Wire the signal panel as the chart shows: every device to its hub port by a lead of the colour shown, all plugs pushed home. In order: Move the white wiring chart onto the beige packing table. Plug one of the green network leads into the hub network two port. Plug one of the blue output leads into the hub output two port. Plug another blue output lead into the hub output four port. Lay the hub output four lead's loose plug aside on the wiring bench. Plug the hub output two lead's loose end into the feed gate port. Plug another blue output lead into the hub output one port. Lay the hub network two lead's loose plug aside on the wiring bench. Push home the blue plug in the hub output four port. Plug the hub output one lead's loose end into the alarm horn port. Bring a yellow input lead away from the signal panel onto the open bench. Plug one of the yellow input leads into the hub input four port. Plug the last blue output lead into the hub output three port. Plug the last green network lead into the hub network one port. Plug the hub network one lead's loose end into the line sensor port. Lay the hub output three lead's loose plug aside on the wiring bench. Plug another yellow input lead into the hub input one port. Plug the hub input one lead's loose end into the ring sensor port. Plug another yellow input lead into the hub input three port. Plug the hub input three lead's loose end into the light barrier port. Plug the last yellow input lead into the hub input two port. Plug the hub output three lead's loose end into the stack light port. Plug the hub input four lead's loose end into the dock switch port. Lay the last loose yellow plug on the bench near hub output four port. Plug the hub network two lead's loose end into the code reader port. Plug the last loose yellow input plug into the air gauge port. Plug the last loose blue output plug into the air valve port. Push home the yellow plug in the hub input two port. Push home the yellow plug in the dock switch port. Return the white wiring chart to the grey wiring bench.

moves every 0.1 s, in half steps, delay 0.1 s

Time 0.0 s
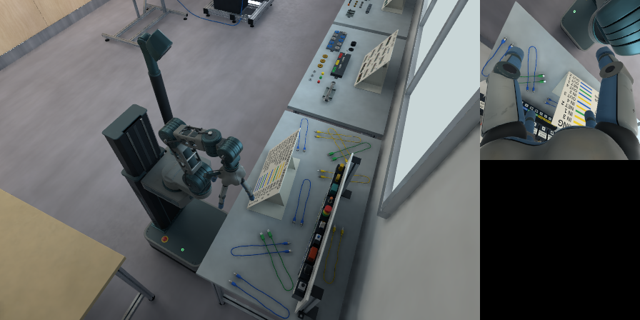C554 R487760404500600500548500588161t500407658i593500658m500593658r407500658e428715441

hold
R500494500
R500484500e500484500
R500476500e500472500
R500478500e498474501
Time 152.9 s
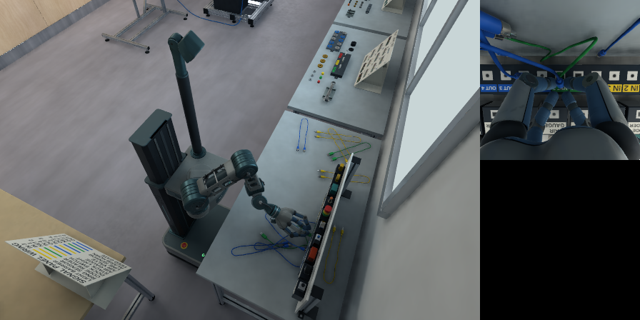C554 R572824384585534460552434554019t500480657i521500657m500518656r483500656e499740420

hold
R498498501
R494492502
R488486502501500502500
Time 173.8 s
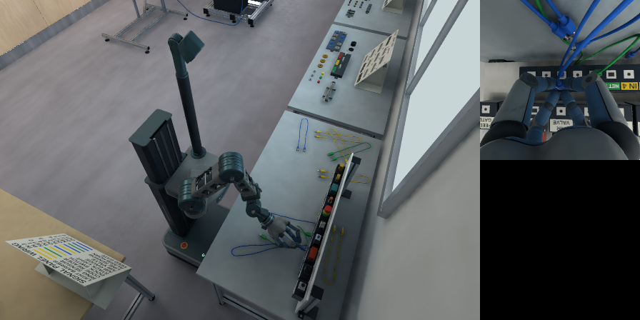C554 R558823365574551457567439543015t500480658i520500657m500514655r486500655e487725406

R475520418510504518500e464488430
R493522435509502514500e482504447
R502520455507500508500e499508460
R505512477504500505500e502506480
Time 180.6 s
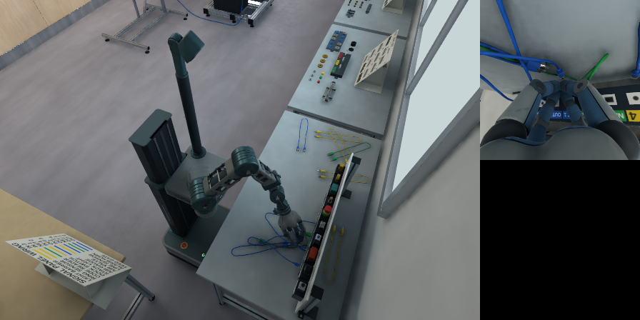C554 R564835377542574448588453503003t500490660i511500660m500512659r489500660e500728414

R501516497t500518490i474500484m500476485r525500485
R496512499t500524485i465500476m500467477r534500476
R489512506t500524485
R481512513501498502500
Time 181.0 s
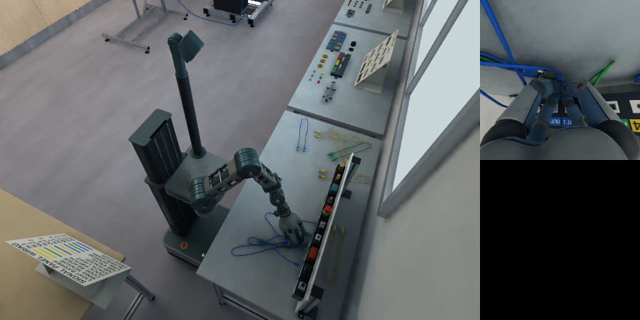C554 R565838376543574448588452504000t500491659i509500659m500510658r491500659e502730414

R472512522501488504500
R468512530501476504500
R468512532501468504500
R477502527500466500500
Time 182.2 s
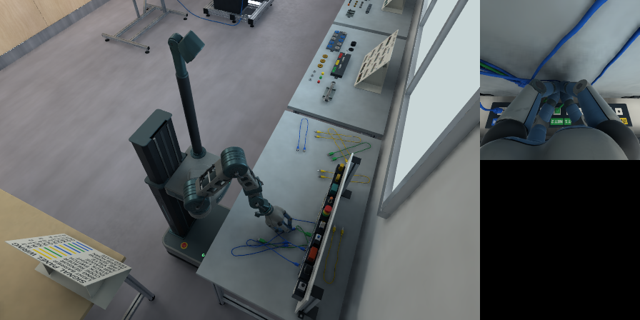C554 R553839393563574477573453549000t500491659i509500659m500510658r491500659e489724411

R500482500t500514490i477500483m500479485r522500484
R499478498501498502500t500497496i499500494m500500495r501500494
R497476497501490504500t500485499i515500498m500514499r485500499
R494472496501480504500t500484500i517500499m500516500r483500500e453480465
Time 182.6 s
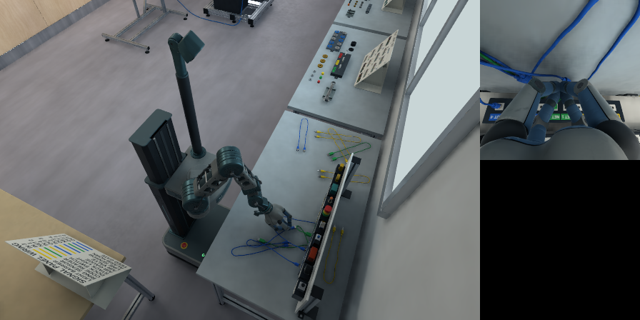C554 R553836394563575479572453551002t500490657i510500658m500511657r490500658e484721410

R493472492501474504500r486500501e446482459
R493472492501474504500e454486463
R497482497503482501500i502500500m500502500r498500500
hold
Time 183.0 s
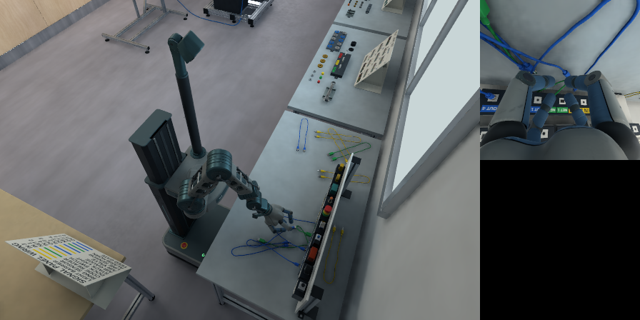C554 R551830393564576490564455562032t500474657i526500657m500526657r474500657e475717402

hold
hold
hold
R515508501499490498500
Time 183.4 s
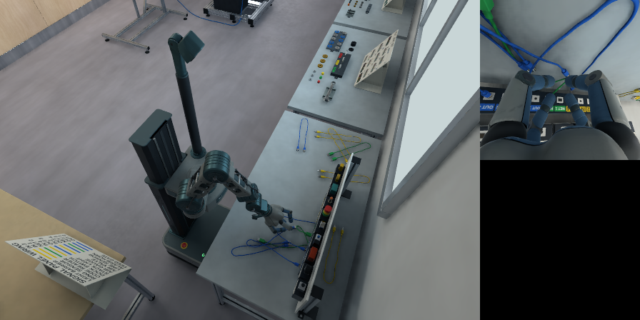C554 R551829393564576492562454564033t500474657i526500657m500526657r474500657e474717401

R529516505500478494500
R531518504499472492500
R524514503501470489500
R518514503501470489500
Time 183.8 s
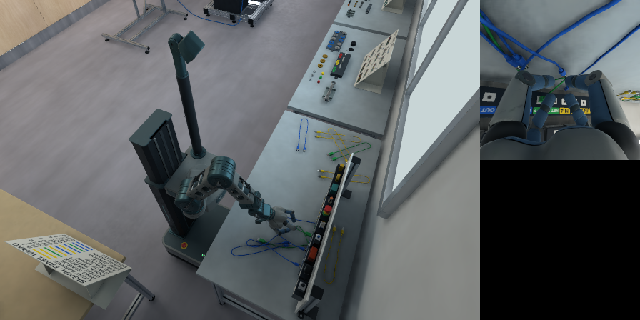C554 R557832394568574502549452573033t500474657i526500657m500526657r474500657e478720397

R517516501501470489500
R516518503503472491500
R515518501504474492500
R511520501503484495500
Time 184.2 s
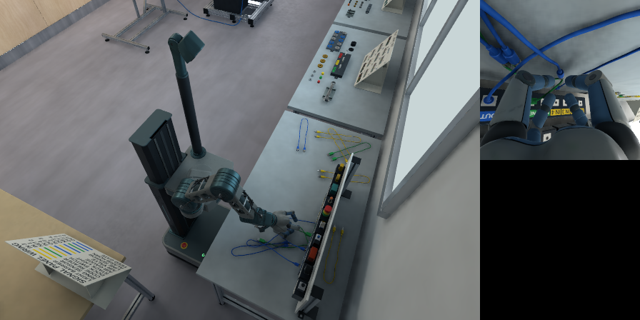C554 R560836395571569517530449580033t500474657i526500657m500526657r474500657e481727388

R509522501501494497500
R504516501
R500510500t500505500i495500500m500496500r505500500
R497506499i491500500
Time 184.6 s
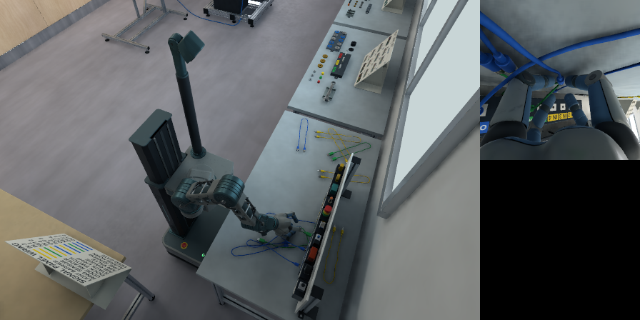C554 R562839395571567521525448582033t500474657i526500657m500526657r474500657e485732384

R496506501t500505500i496500500m500496500
R497506499t500505500i496500500m500496500r505500500
R496506499t500499500i501500500m500496500r505500500
Rm500496500r505500500
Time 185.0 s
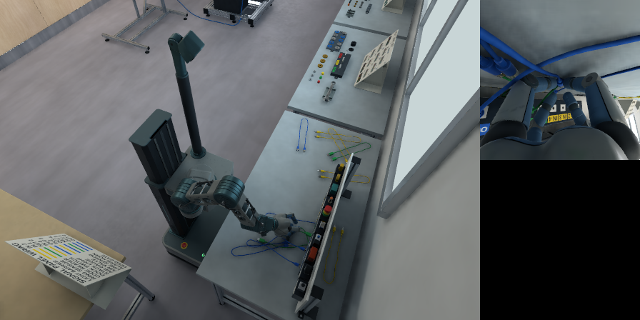C554 R562840395571567521525448582022t500480658i520500657m500521657r479500658e485733384

R498506501t500503498i495500498m500496498r505500497
Rt500506498i492500497m500494497r507500496
Ri492500497
hold
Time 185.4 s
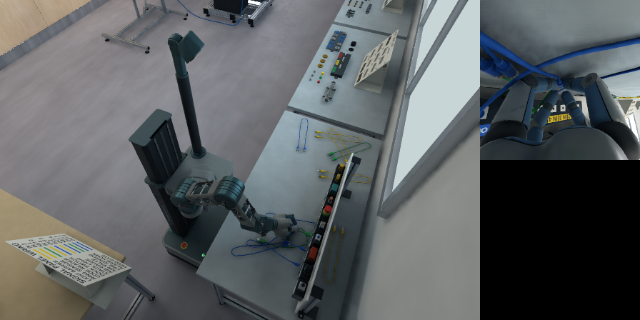C554 R561840395571567521525448582016t500481657i519500657m500515655r484500656e485733384

hold
R493496498
R486486496
R483470493i494500497m500501500r499500500
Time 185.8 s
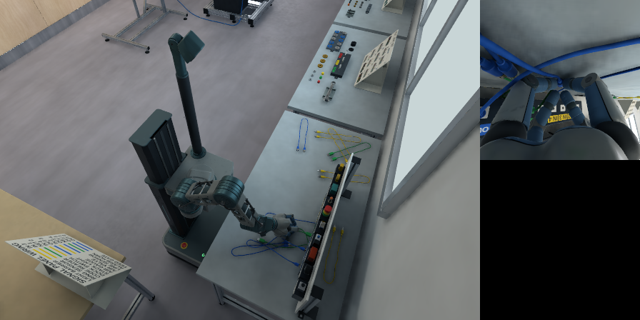C554 R560840395571567521525448582014t500481657i519500657m500513654r487500654e485733383

R484456489500502500500t500503499i496500498m500503501r497500501
R479444480500514500500
R473436469500526500500
R471438463500532500500
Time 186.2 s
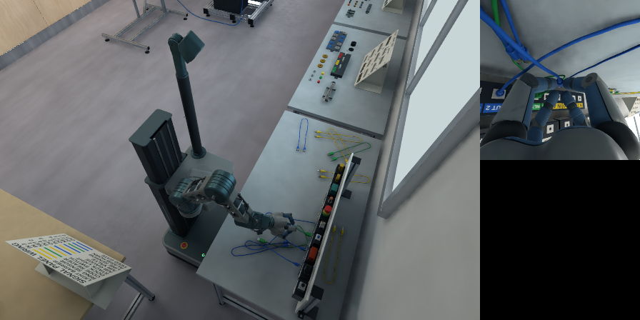C554 R556830391572567516531448580016t500481657i520500657m500516655r485500655e477726385

R474448460500536500500
R475456458500538500500i495500498m500499500r501500500
R477460455500538500500t500504499i494500498
R474466454500538500500t500505498i493500497m500498499r502500499
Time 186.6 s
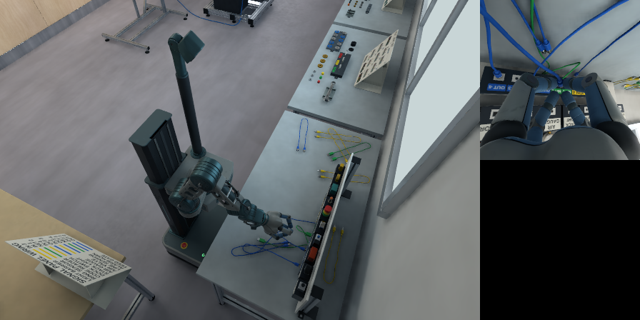C554 R550819382574567497550447569016t500481657i520500657m500516655r485500655e465716392

R474472454498538501500i492500497m500498499r503500499e462488525
R474476454498538501500m500498499r502500499e465494527
R472478454500538500500
R474484454500538500500
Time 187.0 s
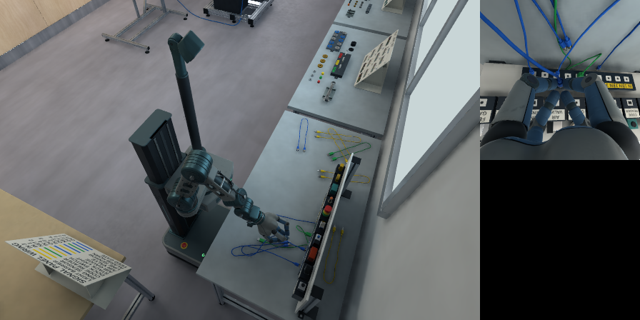C554 R544813371570567477567448552014t500481657i519500657m500514654r487500654e456712398

R472488454498538501500
R470490455498538501500
R468494454498538501500
R468498454500538500500
